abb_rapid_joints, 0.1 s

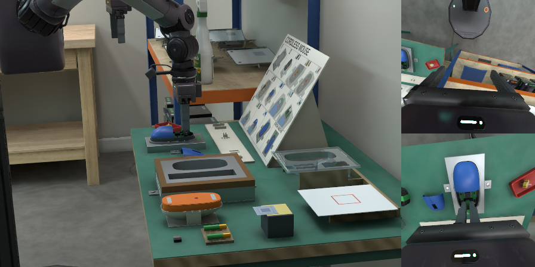R joints -39 121 20 114 -60 13 141, 414 -364 59, 0 0 -100, 14 99 -1, 7. L joints 153 16 -111 125 -50 48 -155, 308 6 258, 0 0 -100, 0 100 0, 110. Torso joints 716. Base. Camera -26 -2043 535, 27 92 -28, 96 -28 -3
T_ROB_R: MoveAbsJ [-38.7,121.2,19.6,113.7,-59.6,12.7,141.0], vmax, fine, tool0;
T_ROB_R: g_MoveTo 6.6;
T_ROB_L: MoveAbsJ [153.3,16.5,-111.0,124.7,-50.2,48.2,-155.4], vmax, fine, tool0;
T_ROB_L: g_MoveTo 110.0;
Set_torso [715.5];
Set_base [0.0,0.0,0.0];

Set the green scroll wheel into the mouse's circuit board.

T_ROB_R: MoveAbsJ [-39.6,121.4,19.7,113.5,-59.0,12.3,141.1], vmax, fine, tool0;
T_ROB_R: g_MoveTo 4.1;
T_ROB_L: MoveAbsJ [153.3,16.4,-111.0,124.7,-50.2,48.2,-155.4], vmax, fine, tool0;
Set_base [0.1,0.1,0.0];
